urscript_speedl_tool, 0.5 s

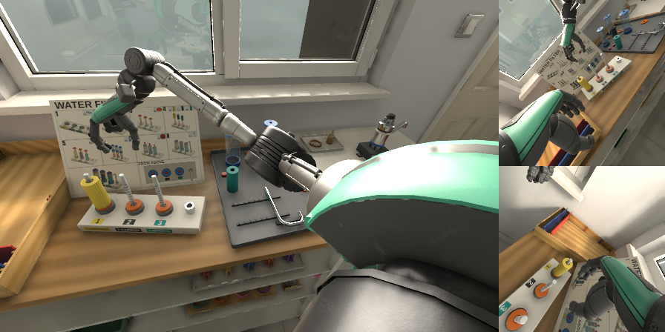R -310 319 441, -1 100 1, -99 -1 -15, 51, tips 15 14 124, 23 80 125, 6 80 125, -10 40 66, -22 39 59. L -439 280 130, 1 100 0, -16 0 -99, 50, tips 15 -14 124, 21 -79 125, 4 -79 125, -12 -80 122, -27 -82 109. Base. Head -45 37. Camera 542, 3 64 77, 100 -5 0

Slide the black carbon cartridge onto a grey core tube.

speedl(in_tool([-0.081, -0.203, 0.011, -0.01, 0.00, 0.71]), a=5) # right
rq_move(118) # right
set_thumb([0.000, 0.000, 0.000]) # right
set_index([0.000, 0.000, 0.000]) # right
set_middle([0.000, 0.000, 0.000]) # right
set_ring([0.000, 0.000, 0.000]) # right
set_little([0.000, 0.000, 0.000]) # right
speedl(in_tool([0.000, 0.000, 0.000, 0.00, 0.00, 0.00]), a=5) # left
rq_move(122) # left
set_thumb([0.000, 0.000, 0.000]) # left
set_index([0.000, 0.000, 0.000]) # left
set_middle([0.000, 0.000, 0.000]) # left
set_ring([0.000, 0.000, 0.000]) # left
set_little([0.000, 0.000, 0.000]) # left
set_base([0.000, 0.000, 0.000])
set_head([0.00, 0.00])
